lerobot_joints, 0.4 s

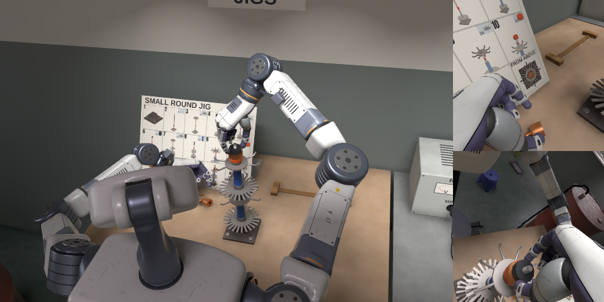R joints 103 12 -74 61 130 -103 -70, 518 4 339, 0 0 -100, -68 74 0, 17, tips 15 24 124, 15 70 126, 6 44 74, -10 40 66, -21 39 60. L joints 52 45 -51 86 93 -57 9, 603 158 73, -24 -51 -82, -90 44 -1, 25, tips 15 -19 124, 15 -75 125, 6 -44 74, -10 -41 66, -21 -39 60. Torso joints 631. Base. Camera -361 -301 1075, 73 27 -63, 29 -95 -8
{"right_j1.pos": 102.6, "right_j2.pos": 12.4, "right_j3.pos": -73.7, "right_j4.pos": 61.1, "right_j5.pos": 129.5, "right_j6.pos": -102.9, "right_j7.pos": -69.8, "right_grip.pos": 18, "right_thumb_x.pos": 15.2, "right_thumb_y.pos": 24.3, "right_thumb_z.pos": 124.4, "right_index_x.pos": 15.4, "right_index_y.pos": 69.7, "right_index_z.pos": 125.6, "right_middle_x.pos": 6.5, "right_middle_y.pos": 43.6, "right_middle_z.pos": 74.0, "right_ring_x.pos": -9.6, "right_ring_y.pos": 40.2, "right_ring_z.pos": 65.7, "right_little_x.pos": -21.4, "right_little_y.pos": 38.7, "right_little_z.pos": 59.8, "left_j1.pos": 52.4, "left_j2.pos": 45.3, "left_j3.pos": -50.5, "left_j4.pos": 85.6, "left_j5.pos": 93.2, "left_j6.pos": -57.5, "left_j7.pos": 8.5, "left_grip.pos": 26, "left_thumb_x.pos": 15.1, "left_thumb_y.pos": -18.9, "left_thumb_z.pos": 124.2, "left_index_x.pos": 15.3, "left_index_y.pos": -74.7, "left_index_z.pos": 125.4, "left_middle_x.pos": 6.3, "left_middle_y.pos": -43.6, "left_middle_z.pos": 73.8, "left_ring_x.pos": -9.6, "left_ring_y.pos": -40.6, "left_ring_z.pos": 66.1, "left_little_x.pos": -21.0, "left_little_y.pos": -39.0, "left_little_z.pos": 59.6, "t1.pos": 631.5, "forward.pos": 0.0, "left.pos": 0.0, "turn_left.pos": 0.0}

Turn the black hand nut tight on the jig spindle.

{"right_j1.pos": 104.9, "right_j2.pos": 22.5, "right_j3.pos": -77.3, "right_j4.pos": 77.4, "right_j5.pos": 124.7, "right_j6.pos": -82.9, "right_j7.pos": -40.6, "right_grip.pos": 1, "right_thumb_x.pos": 16.1, "right_thumb_y.pos": 32.5, "right_thumb_z.pos": 122.6, "right_index_x.pos": 16.0, "right_index_y.pos": 60.8, "right_index_z.pos": 123.8, "right_middle_x.pos": 6.5, "right_middle_y.pos": 43.6, "right_middle_z.pos": 72.0, "right_ring_x.pos": -9.6, "right_ring_y.pos": 40.2, "right_ring_z.pos": 63.7, "right_little_x.pos": -20.9, "right_little_y.pos": 38.7, "right_little_z.pos": 57.8, "left_j1.pos": 52.5, "left_j2.pos": 45.4, "left_j3.pos": -50.5, "left_j4.pos": 85.8, "left_j5.pos": 93.2, "left_j6.pos": -57.5, "left_j7.pos": 8.7, "left_grip.pos": 27, "left_thumb_x.pos": 15.2, "left_thumb_y.pos": -18.7, "left_thumb_z.pos": 124.2, "left_index_x.pos": 15.4, "left_index_y.pos": -73.8, "left_index_z.pos": 125.4, "left_middle_x.pos": 6.3, "left_middle_y.pos": -44.3, "left_middle_z.pos": 73.3, "left_ring_x.pos": -9.7, "left_ring_y.pos": -40.7, "left_ring_z.pos": 66.1, "left_little_x.pos": -20.8, "left_little_y.pos": -38.9, "left_little_z.pos": 59.6, "t1.pos": 630.4, "forward.pos": 0.0, "left.pos": -0.2, "turn_left.pos": 0.0}
